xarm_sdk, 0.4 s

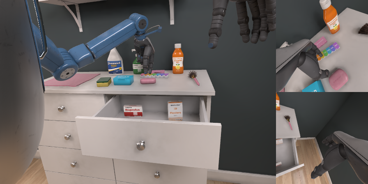R 674 36 409, 0 0 -100, 100 0 0, 136, tips 21 -15 175, 30 148 177, 6 149 178, -18 150 173, -40 147 146. L 752 602 223, -17 -15 -97, -72 -65 23, 46, tips 21 -20 177, 22 -113 178, 9 -62 105, -14 -57 94, -30 -55 85. Camera 167 -298 454, 47 83 -32, 86 -51 -7
right.set_servo_cartesian([674.1, 36.3, 409.3, -179.9, 0.1, 90.0])
right.set_gripper_position(850)
right.move_thumb(21.2, -15.5, 175.3)
right.move_index(29.9, 148.4, 177.0)
right.move_middle(5.6, 149.1, 178.0)
right.move_ring(-17.8, 149.7, 172.7)
right.move_little(-39.9, 147.0, 145.9)
left.set_servo_cartesian([752.2, 602.2, 223.1, 166.6, 0.1, -48.0])
left.set_gripper_position(286)
left.move_thumb(21.4, -19.9, 176.6)
left.move_index(21.6, -112.5, 178.0)
left.move_middle(8.8, -61.7, 105.4)
left.move_ring(-13.8, -57.1, 93.9)
left.move_little(-30.5, -55.2, 84.8)

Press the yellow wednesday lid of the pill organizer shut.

right.set_servo_cartesian([674.0, 36.0, 409.6, -180.0, 0.1, 90.0])
left.set_servo_cartesian([746.8, 599.0, 219.5, 166.4, 0.2, -48.0])
left.set_gripper_position(290)
left.move_thumb(21.4, -20.0, 176.7)
left.move_index(21.3, -113.7, 178.2)
left.move_middle(8.5, -61.7, 105.9)
left.move_ring(-14.7, -56.8, 93.9)
left.move_little(-30.2, -55.3, 84.8)
